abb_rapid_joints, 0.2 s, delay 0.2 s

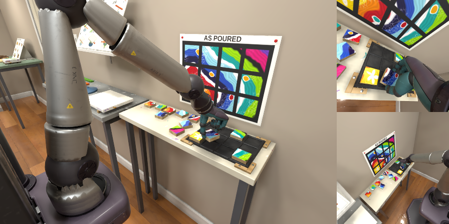R joints -11 13 -32 117 28 17 -27, 499 -119 59, -1 0 -100, 96 -27 -1, 30, tips 15 16 124, 15 76 126, 6 45 62, -10 42 56, -22 42 51. Torso joints 565. Base. Camera -20 -402 437, 64 62 -45, 69 -73 -2
MoveAbsJ [-11.2,12.8,-31.9,117.1,28.1,17.0,-26.5], vmax, fine, tool0;
g_MoveTo 29.7;
Set_thumb [14.7,15.9,124.2];
Set_index [14.9,75.7,125.6];
Set_middle [6.5,45.5,62.4];
Set_ring [-10.0,42.4,56.0];
Set_little [-21.9,42.1,50.7];
Set_torso [564.6];
Set_base [0.0,0.0,0.0];

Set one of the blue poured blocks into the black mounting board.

MoveAbsJ [14.0,18.4,-18.8,111.1,55.3,28.3,-73.7], vmax, fine, tool0;
g_MoveTo 14.2;
Set_thumb [15.2,29.5,122.3];
Set_index [16.3,61.9,123.5];
Set_middle [6.5,45.5,62.3];
Set_ring [-10.5,42.0,56.7];
Set_little [-21.6,42.1,50.5];
